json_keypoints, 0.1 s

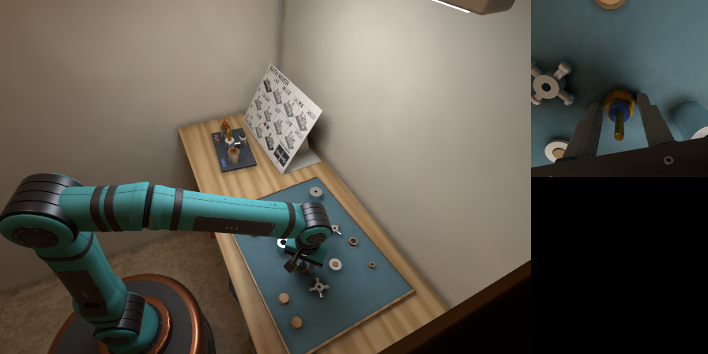R 560 -351 29, 0 0 -100, -41 91 0, 41. Camera 214 -563 825, 46 51 -73, 74 -67 0
{"arm": {"points": [559.7, -351.8, 148.7, 571.9, -379.0, 28.6, 547.3, -323.7, 28.8]}}

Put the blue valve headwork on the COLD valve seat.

{"arm": {"points": [560.0, -351.3, 148.1, 567.2, -367.1, 28.0, 552.7, -334.7, 28.1]}}
